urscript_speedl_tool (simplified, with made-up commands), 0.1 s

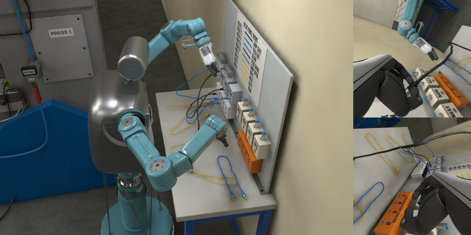R 189 984 1106, 46 88 7, -14 0 99, 12, tips 17 28 107, 17 66 108, 6 43 74. L 156 770 1313, 43 90 6, -14 0 99, 2, tips 19 -34 107, 18 -57 108, 7 -45 63. Base. Camera 1245, -1 61 79, 100 2 0

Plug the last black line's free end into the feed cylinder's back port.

right: speedl(in_tool([0.000, 0.000, 0.000, 0.00, 0.00, 0.00]), a=5)
right: rq_move(223)
right: set_thumb([0.000, 0.000, 0.000])
right: set_index([0.000, 0.000, 0.000])
right: set_middle([0.000, 0.000, 0.000])
left: speedl(in_tool([0.061, 0.045, 0.134, 0.00, 0.00, 0.00]), a=5)
left: rq_move(255)
left: set_thumb([0.002, -0.011, -0.010])
left: set_index([0.001, 0.021, -0.011])
left: set_middle([0.000, 0.000, 0.000])
set_base([0.000, 0.000, 0.00])
